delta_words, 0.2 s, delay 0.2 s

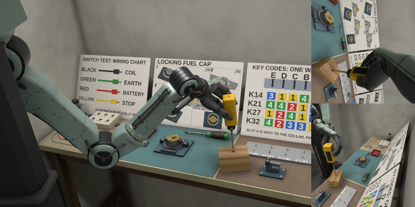R 139 711 1230, 63 78 -4, 5 1 100, 36, tips 20 28 148, 27 83 149, 5 83 150, -16 82 145. Camera 949, -7 46 88, 99 16 0

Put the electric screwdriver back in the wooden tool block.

R left 1 down 38 tipaway 0 close 15t500534489i499481495m500491498r500495499
